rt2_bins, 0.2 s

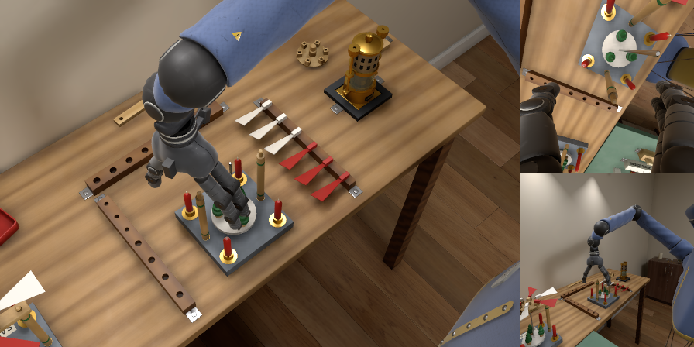R 651 139 1019, -7 -1 -100, -97 -22 7, 152, tips 0 -88 178, 15 88 179, -15 87 179. Base. Camera 192 506 1972, 35 -42 -84, -76 -64 0

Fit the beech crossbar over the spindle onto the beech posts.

0 129 127 151 128 128 123 5 128 128 128 128 128 128 128 128 128 128 128 128
